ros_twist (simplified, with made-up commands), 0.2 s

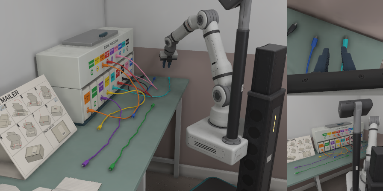R 649 -214 108, 41 -28 -87, -58 -81 -1, 24. Base. Camera -762 1444 713, 65 -67 -35, -71 -70 0

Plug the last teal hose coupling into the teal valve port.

twist: {linear: {x: 0.011, y: -0.133, z: -0.120}, angular: {x: -0.01, y: -0.01, z: -0.50}}
gripper: {position: 0.024}
cmd_vel: {linear: {x: 0.000, y: 0.000}, angular: {z: 0.00}}
